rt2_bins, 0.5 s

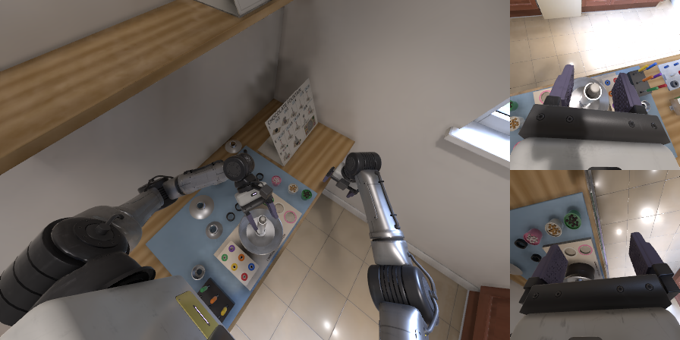R 628 -45 1030, 0 0 -100, 0 -100 0, 94. L 309 91 1144, -32 -81 -50, -93 37 0, 58. Base. Camera 209 41 1663, 36 30 -88, 64 -77 0

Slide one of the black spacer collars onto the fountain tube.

0 128 128 128 128 128 128 0 129 129 145 128 128 128 97 128 128 128
